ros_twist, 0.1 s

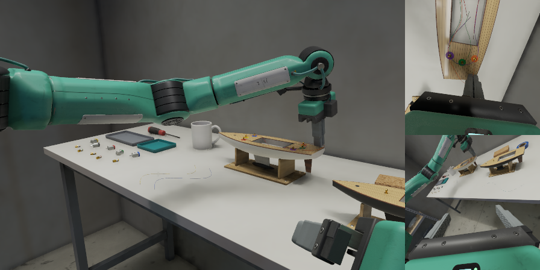R 608 -66 975, -2 90 -43, 89 -18 -42, 110. L 767 522 914, 14 14 -98, 70 69 19, 1. Camera 477 -300 1153, -2 97 -25, 100 1 -4

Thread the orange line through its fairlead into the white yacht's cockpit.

right_twist: {linear: {x: 0.000, y: 0.000, z: 0.000}, angular: {x: 0.00, y: 0.00, z: 0.00}}
right_gripper: {position: 0.110}
left_twist: {linear: {x: -0.008, y: 0.002, z: -0.007}, angular: {x: 0.00, y: 0.00, z: 0.00}}
left_gripper: {position: 0.005}
